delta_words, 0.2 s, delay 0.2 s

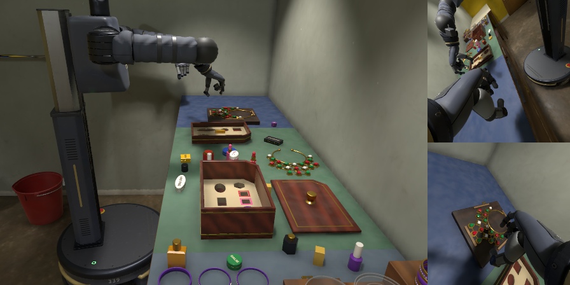R 13 373 1484, 4 100 3, 83 -5 55, 39, tips 15 10 116, 15 84 117, 6 44 74, -10 40 66, -21 39 59. L -186 352 1723, 1 100 -5, -16 5 99, 16, tips 17 -25 106, 17 -69 107, 6 -43 74, -10 -40 66, -22 -39 60. Base. Camera 1290, 1 39 92, 100 -2 0

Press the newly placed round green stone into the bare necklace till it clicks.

done
